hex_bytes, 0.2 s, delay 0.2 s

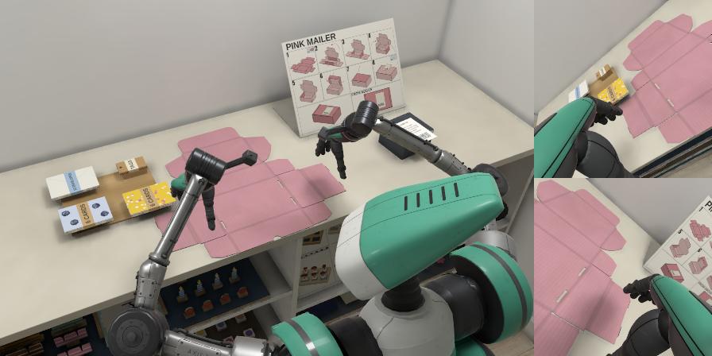R 191 962 1154, 3 100 -7, -45 7 89, 96, tips 15 -12 123, 21 106 124, 4 106 125, -13 107 122, -28 104 102. L -130 893 900, 3 100 -6, 45 -7 -89, 96, tips 15 12 123, 21 -106 124, 4 -106 125, -13 -107 122, -28 -104 102. Base. Camera 1890, 1 66 75, 100 -2 0

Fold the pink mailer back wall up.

8098EA8C785280081B0008008008008008008008008008008008008008008008009216A99557CF7FE7F2000800800800800800800800800800800800800800800800800800800
